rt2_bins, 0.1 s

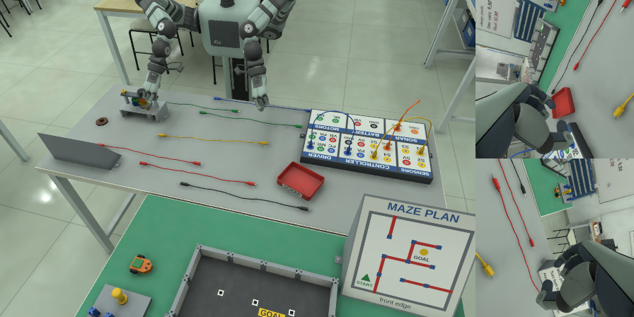R 605 -148 184, 5 -34 -94, 99 15 0, 15, tips 14 20 90, 14 59 92, 5 37 62, -9 34 55. L 548 288 184, -5 34 -94, -99 -14 0, 14, tips 15 -21 90, 15 -59 91, 6 -37 63, -9 -34 55. Base. Camera 1481 504 925, -65 -23 -73, -28 96 -5

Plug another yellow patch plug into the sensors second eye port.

0 129 128 119 117 126 127 208 128 128 128 128 128 128 128 128 128 128 128 128 130 129 119 138 130 128 209 128 128 128 128 128 128 128 128 128 128 128 128 128 128 128
